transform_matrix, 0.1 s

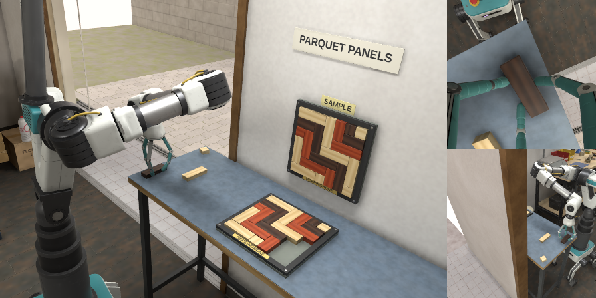R 408 88 19, 0 0 -100, 72 70 0, 46, tips 0 -29 199, 26 15 200, -26 14 200. Base. Camera -162 -1114 797, 53 71 -46, 81 -58 5
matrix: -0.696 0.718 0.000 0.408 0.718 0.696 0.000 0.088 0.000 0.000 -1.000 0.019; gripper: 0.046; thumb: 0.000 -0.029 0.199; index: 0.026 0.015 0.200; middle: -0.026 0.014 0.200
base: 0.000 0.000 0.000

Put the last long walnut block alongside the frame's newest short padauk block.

matrix: -0.695 0.719 0.000 0.409 0.719 0.695 0.000 0.088 -0.001 0.000 -1.000 0.025; gripper: 0.029; thumb: 0.000 -0.026 0.198; index: 0.018 0.010 0.198; middle: -0.020 0.011 0.199
